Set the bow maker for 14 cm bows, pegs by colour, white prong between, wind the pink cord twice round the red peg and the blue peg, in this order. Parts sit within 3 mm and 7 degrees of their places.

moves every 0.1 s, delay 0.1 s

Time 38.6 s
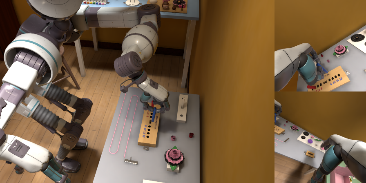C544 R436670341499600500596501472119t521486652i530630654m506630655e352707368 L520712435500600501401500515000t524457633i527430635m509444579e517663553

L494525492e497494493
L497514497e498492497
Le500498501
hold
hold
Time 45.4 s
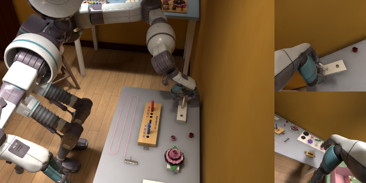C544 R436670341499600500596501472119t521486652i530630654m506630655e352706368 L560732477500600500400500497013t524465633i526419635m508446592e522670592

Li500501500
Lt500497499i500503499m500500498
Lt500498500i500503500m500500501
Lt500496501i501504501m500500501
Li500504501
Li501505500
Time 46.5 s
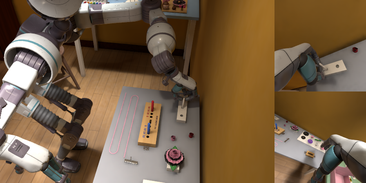C544 R436670341499600500596501472119t521486652i530630654m506630655e352707368 L560732477500600500400500497000t524458634i527430635m508446593e522670592

Lt500496500
Lt500496500
Lt500495500
Lt500499499i500502499
Lt501498498i501504498m500500498
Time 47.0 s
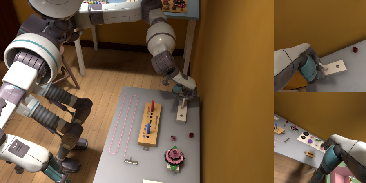C544 R436670341499600500596501472119t521486652i530630654m506630655e352707368 L560732477500600500400500497000t524453634i528434636m508446593e522670592

Lt501496497i501506497m500501496
Lt501495497i501506497
L500495500t501494497i501506497m500500496
L500487500m500500496
L499476500t501496498i501504498m500500496
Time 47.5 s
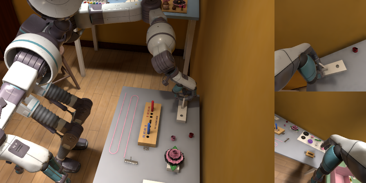C544 R436670341499600500596501472119t521486652i530630654m506630655e352707368 L560731477500600500400500497000t524453633i528436635m509446588e521669593

L498468500t500498499i500502499m500500496e498481500
L489469494m500500496
L474478483501499500500t501497499m500499497
L459492474
L454499470501498500500t501496498e500497469
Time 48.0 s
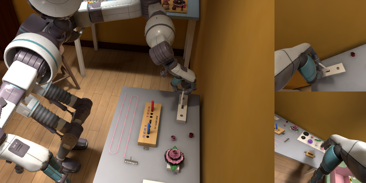C544 R436669341499600500596501472119t521486652i530630654m506630655e351706369 L553718473500600500400500496000t524453633i528436635m509446582e521663587

L453501470i501503498m500499499e499497467
L452501470i501504498m500499498e498497465
L453500471500499501500t501495498e496496463
L455502472m500500498
L462502475500499500500
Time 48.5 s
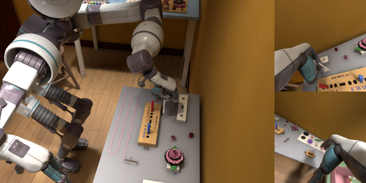C544 R436669341499600500596501472119t521486652i530630654m506630655e351706369 L530718458500600500400500494000t524453633i528436635m509444580e520661569

L471506482e496497476
L483505489e496490485
hold
hold
hold
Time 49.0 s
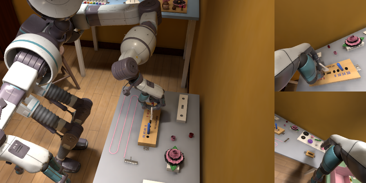C544 R436670341499600500596501472119t521486652i530630654m506630655e352706368 L519720452501600500400501493000t524453633i528436635m509444579e518659562

hold
L498504499501500500500
L497508500502500499500
L496511500503499499500
L498511500
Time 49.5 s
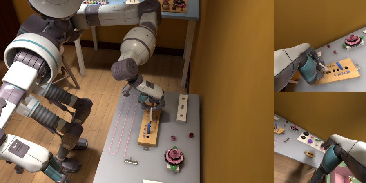C544 R436670341499600500596501472119t521486652i530630654m506630655e352706368 L518722452501600502400501493000t524453633i528436635m509444579e518660561

L499510499
L500508500
L499506500
L499506500
L500507500
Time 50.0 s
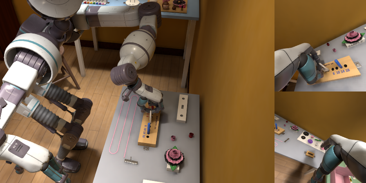C544 R436670341499600500596501472119t521486652i530630654m506630655e352706369 L518726452501600503400501492000t524453633i528436635m509444579e518662560

L500507500
L500508500
L500509500e500501499
L500510500
L500508500
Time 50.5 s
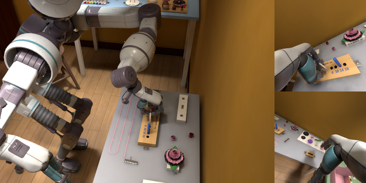C544 R436670341499600500596501472119t521486652i530630654m506630655e352707368 L518730452501600503400501493000t524453633i528436635m509444579e519664559

L500505500
hold
Lt502495498i500505498
hold
hold
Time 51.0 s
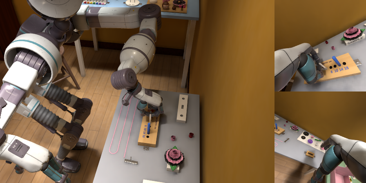C544 R436670341499600500596501472119t521486652i530630654m506630655e352707368 L518732452501600503400501493000t524453633i528436635m509444579e519665559

Lt501497499i500502499
Lt500499500i500499500
Lt500501500
Li500499500
Lt500502500i500499500
hold
Lt500506500i499494500m500500501
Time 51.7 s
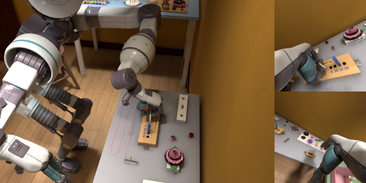C544 R436670341499600500596501472119t521486652i530630654m506630655e352707368 L518732452501600503400501493000t523455633i528434635m509444579e519665559

Lt500508500i498489500m500501506
Lt501509500i499489500m500500507
Lt501504500i499493500m500500507
Lm500500507
Lt500499500m500501506
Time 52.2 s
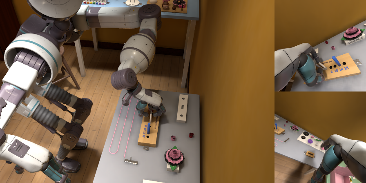C544 R436670341499600500596501472119t521486652i530630654m506630655e352707368 L518732452501600503400501493010t524464633i526422635m509445587e519665559

L500495500t500499500m500500505
L500486500
L500476500m500500501
L500469500e497477502
L498466498501501500500e493461498
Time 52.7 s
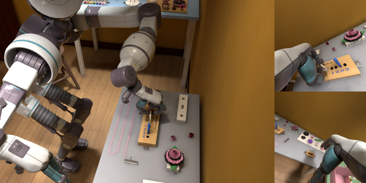C544 R436670341499600500596501472119t521486652i530630654m506630655e352707368 L518726452501600503400501493009t524463633i526421635m509446593e518660560

Re497499501 L494467494500502499500e491460495
L485475485500503499500e491474487
L476490475499505498500e492492477
L470498466499507498500e490497468
L467503463499508498500e489499466
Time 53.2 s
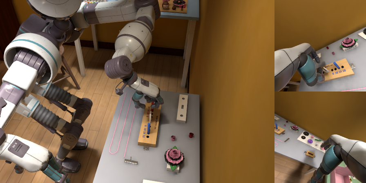C544 R436670341499600500596501472119t521486652i530630654m506630655e351706369 L511714444504600502400504498009t524463633i526421635m509446593e514649551

L466504463499509498500
L466506464498509497500e490512466
L469512468498508497500
L475519473498506498500
L483526480499504499500
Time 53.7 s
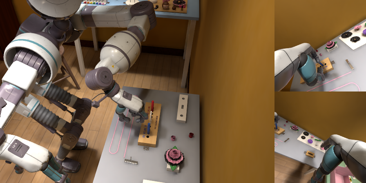C544 R436670341499600500596501472119t521486652i530630654m506630655e351706369 L495718427508600500401508512009t524463633i526421635m509446593e508653535

L489532488499502500500
L495535495e502530493
L498536499e505544497
L500534500e505543500
L501528500e503536501
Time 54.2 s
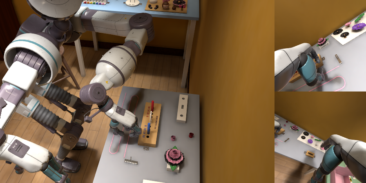C544 R436670341499600500596501472119t521486652i530630654m506630655e351706369 L491734422508600499401508515009t524463633i526421635m509446593e509670531

L500518500e502525501
L499509501e501515501
hold
hold
L500500500
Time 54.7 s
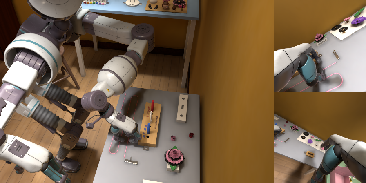C544 R436670341499600500596501472119t521486652i530630654m506630655e351706369 L491741422508600499401508515009t524463633i526421635m509446593e509677531

L500500499
L499504494
L498509490
L497513487e494518489
L497514486e494527490
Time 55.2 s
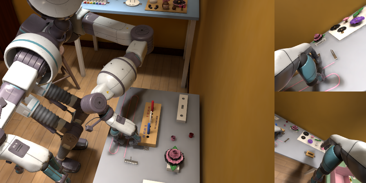C544 R436670341499600500596501472119t521486652i530630654m506630655e351706369 L491743419508600499401508515009t524463633i526421635m509446593e508680528

L496513490e495523492
L499510495e497512496
L500508499
L500508500
hold
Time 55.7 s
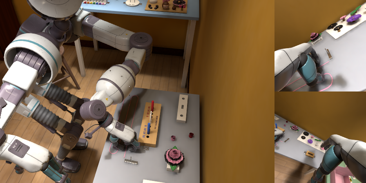C544 R436670341499600500596501472119t521486652i530630654m506630655e351706369 L490748416508600499401508515008t524462633i526421635m509446593e506687526

hold
Lt500500501i500502500
Lt500497501i501505500
hold
L501503500t500496501i500505500
Li500505500
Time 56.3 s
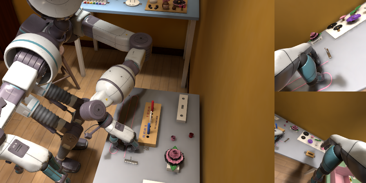C544 R436670341499600500596501472119t521486652i530630654m506630655e351706369 L489748416508600499401508515003t524459633i527426635m509446593e506687526

Lt500497500i500505500
Lt500497500i500505500
Lt500497500i500505500
Lt500496501i500505500
L500503500i500504500
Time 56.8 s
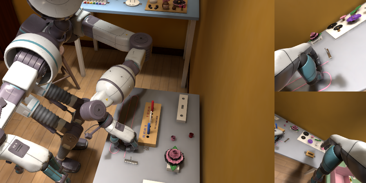C544 R436670341499600500596501472119t521486652i530630654m506630655e351706369 L490748416508600498401508515000t524455633i528434635m509446593e506687526

Lt500496500i500504499
Lt500496500
Lt500496500i500503499
Lt500496500
Lt501498499
Lt502491496i502509495m500500497
Lt503485492i503514491m500501496
Lt503483490i504516489m500500496
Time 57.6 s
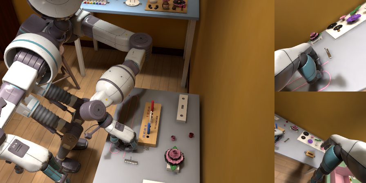C544 R436670341499600500596501472119t521486652i530630654m506630655e351706369 L490748416508600498401508515000t524452633i529437635m509446591e506687526

Li503516489m500500496
L501499500m500500496
L501495500m500500496
L501491500m500500496
L500486500m500500496
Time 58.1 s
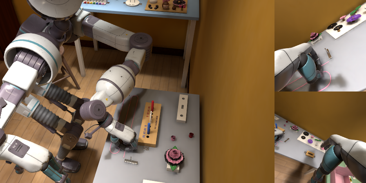C544 R436670341499600500596501472119t521486652i530630654m506630655e351706369 L490747416508600499401508515000t524451633i528437635m509446584e506686526

L499481500m500500496
L499477500m500499497e501486500
L500478500m500499498
L501482500m500499499
L500490500m500499499
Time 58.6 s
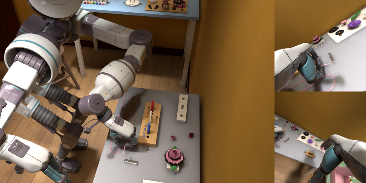C544 R436670341499600500596501472119t521486652i530630654m506630655e351706368 L490738416508600499401508515000t524451633i528437635m509445579e507681526

hold
hold
hold
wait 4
L502497510500501501500
L505494521500501503500
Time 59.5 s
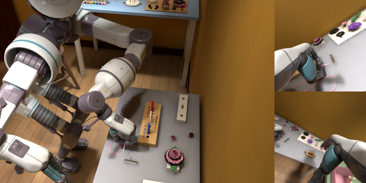C544 R436670341499600500596501472119t521486652i530630654m506630655e351706368 L490736416508600499401508515000t524451633i528437635m509444579e507681527

L510491536501500505500e517486534
L511490545501500506500e519475542
L512491551501500505500e520479549
L510495554e519488552
L510497555e515478551
